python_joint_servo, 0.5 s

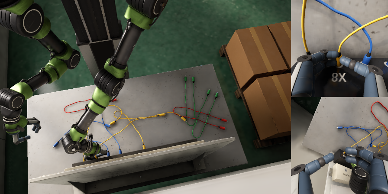R joints 39 -18 137 7 -78 -166, 358 -380 1100, 19 19 -96, -70 71 0, 24, tips 0 -21 129, 12 20 131, -12 20 131. L joints -50 37 30 -33 -93 -34, 480 -137 886, 18 0 -98, 7 100 1, 3, tips 0 9 127, 12 -10 130, -12 -12 132. Torso joints 807. Base. Camera 694 88 2153, -37 8 -93, 19 98 0
right.servo_j([0.672, -0.306, 2.392, 0.127, -1.356, -2.899])
right.gripper.move(0.024)
right.move_thumb(0.000, -0.021, 0.129)
right.move_index(0.012, 0.020, 0.131)
right.move_middle(-0.012, 0.020, 0.131)
left.servo_j([-0.875, 0.647, 0.523, -0.583, -1.624, -0.598])
left.gripper.move(0.003)
left.move_thumb(0.000, 0.009, 0.127)
left.move_index(0.012, -0.010, 0.130)
left.move_middle(-0.012, -0.012, 0.132)
torso.move(0.807)
base.move(0.000, 0.000, 0.000)

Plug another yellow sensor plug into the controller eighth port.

right.servo_j([0.673, -0.308, 2.392, 0.127, -1.355, -2.900])
right.move_thumb(0.000, -0.020, 0.129)
right.move_index(0.012, 0.020, 0.130)
right.move_middle(-0.012, 0.021, 0.131)
left.servo_j([-0.886, 0.602, 0.619, -0.584, -1.665, -0.608])
left.gripper.move(0.016)
left.move_thumb(0.000, 0.019, 0.129)
left.move_index(0.012, -0.018, 0.130)
left.move_middle(-0.012, -0.018, 0.131)
base.move(0.001, 0.000, 0.001)
